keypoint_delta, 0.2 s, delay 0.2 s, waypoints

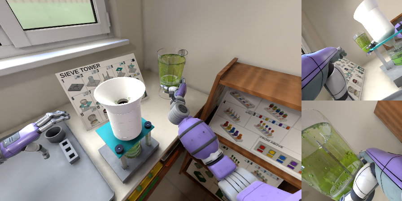R 106 334 561, -47 9 88, 86 -18 48, 96, tips 19 -6 124, 21 111 118, 1 100 127, -24 90 124. L -335 387 259, 48 71 52, -47 70 -53, 96, tips 16 36 106, 21 -130 107, 4 -131 108, -13 -131 105. Base. Head -18 39. Camera 506, 0 63 77, 100 0 0

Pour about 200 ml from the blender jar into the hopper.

R506576558508495500481514491t496522500m504479499r504485500 L500499499500500501501500500t500500500i500499500m500500500r500500500 B500500500
